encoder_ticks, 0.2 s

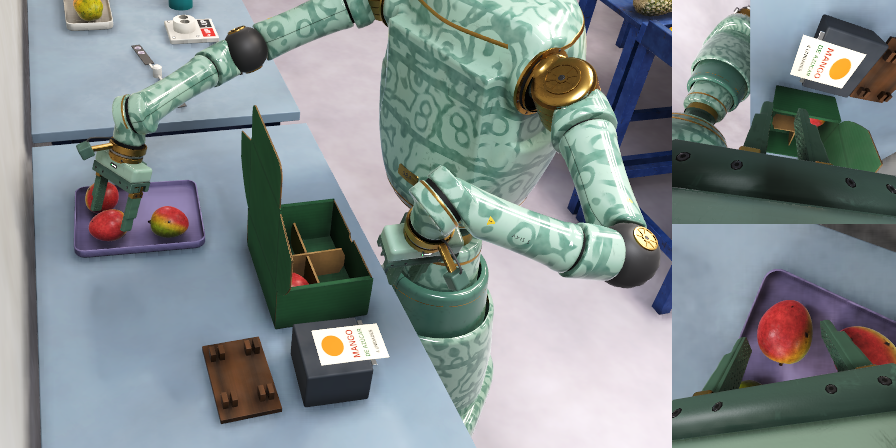R joints 67 27 -60 53 79 -75 26, 671 -262 858, 36 10 -93, 27 -96 -1, 80. L joints 60 62 -43 109 141 -125 -22, 417 290 1026, -11 -31 -94, 94 -34 0, 26. Torso joints 343. Base. Camera 1072 905 1822, -50 -60 -62, -81 58 9
2805,2352,1364,2650,2949,1195,2348,80,2730,2750,1556,3292,3652,624,1795,26,343,0,0,2048

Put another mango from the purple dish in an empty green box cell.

2804,2317,1366,2577,2933,1237,2304,78,2730,2750,1556,3292,3653,624,1795,26,343,0,0,2048
